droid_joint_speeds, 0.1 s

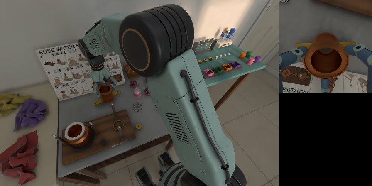R joints -11 25 85 -2 59 -52, 519 100 114, 1 0 -100, 44 90 1, 79, tips 0 -46 146, 42 24 147, -43 24 147. Torso joints 184. Base. Camera 43 170 627, 53 -33 -78, -52 -85 0

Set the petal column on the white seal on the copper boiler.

[-0.13, -0.26, -0.18, -0.02, 0.46, 0.27, 0.55, 0.000, 0.000, 0.000, 0.000, 0.000, 0.000, 0.000, 0.000, 0.000, 0.000, 0.000, 0.000, 0.00]
